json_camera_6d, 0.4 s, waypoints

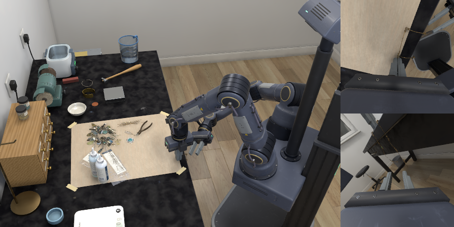R 117 190 1753, -41 72 -56, -76 7 65, 30. L 36 187 1542, -1 76 64, 91 -26 32, 0. Camera 1936, 1 -76 -65
{"right": {"position": [0.117, 0.190, 1.753], "rotation": [-0.506, -0.688, -0.520, -0.759, 0.068, 0.648], "gripper": 0.030}, "left": {"position": [0.036, 0.187, 1.542], "rotation": [-0.411, -0.591, 0.694, 0.912, -0.258, 0.320], "gripper": 0.000}}

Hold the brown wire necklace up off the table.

{"right": {"position": [0.068, 0.214, 1.770], "rotation": [-0.318, -0.777, -0.544, -0.908, 0.086, 0.409], "gripper": 0.030}, "left": {"position": [0.035, 0.189, 1.544], "rotation": [-0.411, -0.592, 0.693, 0.912, -0.256, 0.322], "gripper": 0.000}}
